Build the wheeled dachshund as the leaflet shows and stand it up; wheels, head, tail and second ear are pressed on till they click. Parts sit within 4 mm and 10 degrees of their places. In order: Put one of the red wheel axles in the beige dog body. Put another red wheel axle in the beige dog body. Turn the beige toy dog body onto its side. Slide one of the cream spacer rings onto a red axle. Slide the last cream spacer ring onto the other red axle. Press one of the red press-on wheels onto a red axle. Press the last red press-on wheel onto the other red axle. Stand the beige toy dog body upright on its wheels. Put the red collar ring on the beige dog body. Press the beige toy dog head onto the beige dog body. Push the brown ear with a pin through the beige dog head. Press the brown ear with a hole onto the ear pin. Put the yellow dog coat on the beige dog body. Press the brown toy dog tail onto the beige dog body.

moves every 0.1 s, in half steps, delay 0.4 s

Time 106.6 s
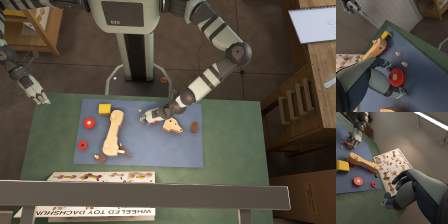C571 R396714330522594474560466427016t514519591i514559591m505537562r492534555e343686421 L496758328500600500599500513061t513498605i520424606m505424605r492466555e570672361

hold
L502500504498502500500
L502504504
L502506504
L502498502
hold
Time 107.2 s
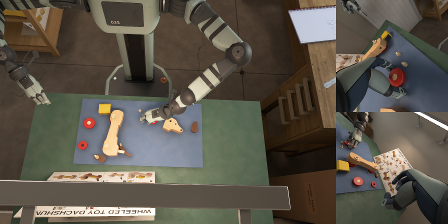C571 R396714330522594474560466427016t514519591i514559591m505537562r492534555e343686421 L497758328501600501599499514062t513498605i520424606m505423605r492466555e570672361

hold
hold
hold
hold
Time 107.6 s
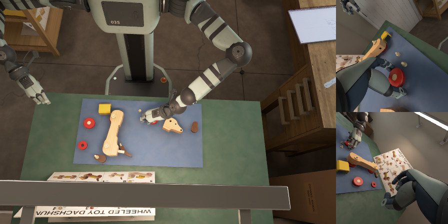C571 R396714330522594474560466427016t514519591i514559591m505537562r492534555e343686421 L497758328501600500599499513062t513498605i520424606m505423605r492466555e570672361

hold
L500502502
L500504502
L502506502
L502498502
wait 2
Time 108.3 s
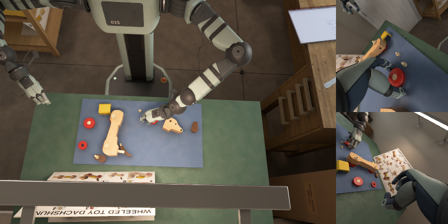C571 R396714330522594474560466427016t514519591i514559591m505537562r492534555e343686421 L496758328501600500599499513062t513498605i520424606m505423605r492466555e570672361

hold
hold
hold
L502500502t500497500i500501500m500503500
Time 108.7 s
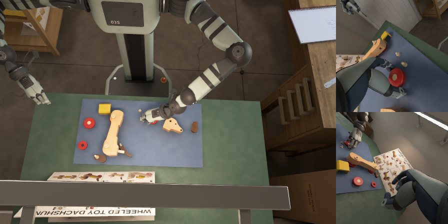C571 R396714330522594474560466427016t514519591i514559591m505537562r492534555e343686421 L497758328501600500599499513062t513498605i520424606m505423605r492466555e570672361

Lt500495500i500503500m500505500
Lm500505500
Lt500495500i500503500m500505500
Lt500496500i500503500m500505500
Lt500496500i500504500m500505500
Lt500496500m500505500
Lt500496500i500504500m500505500
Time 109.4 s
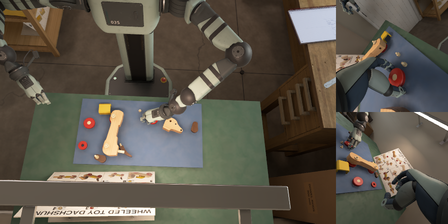C571 R396714330522594474560466427016t514519591i514559591m505537562r492534555e343686421 L496758328501600500599499513055t513494605i520426606m505427605r492466555e570672361

Lt499501500i500504500m500499500
Li500504500m500499500
L502494502i500504500
L500478500i500505500
